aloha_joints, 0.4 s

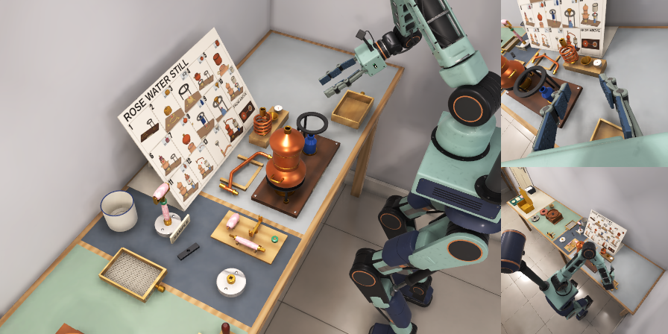R joints 14 45 -40 126 92 81 25, 457 -142 157, 64 52 -57, 59 -81 -7, 59. Torso joints 343. Base. Camera 57 1101 1167, 33 -59 -74, -88 -47 -1
[0.248, 0.778, -0.700, 2.203, 1.614, 1.415, 0.428, 0.43, 0.343, 0.000, 0.000, 0.000]

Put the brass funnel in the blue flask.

[0.256, 0.808, -0.675, 2.141, 1.593, 1.439, 0.443, 0.43, 0.343, 0.000, 0.000, 0.000]
